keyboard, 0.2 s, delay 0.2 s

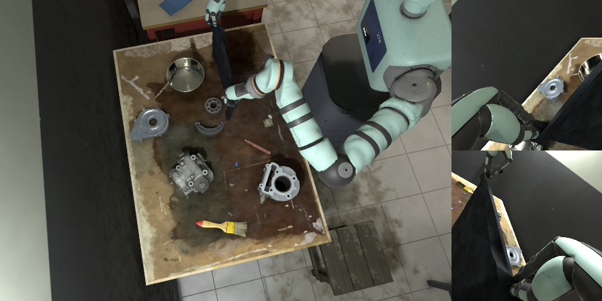R -35 866 671, -11 98 -14, -60 -18 -78, 0, tips 13 26 104, 18 37 104, 3 36 104. L 29 860 388, -5 100 3, 99 5 14, 0, tips 13 -35 105, 18 -43 106, 4 -39 106. Base. Camera 1145, 1 97 26, 100 -1 0

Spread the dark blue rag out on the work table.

L> r1 s1 i1 q8 l2
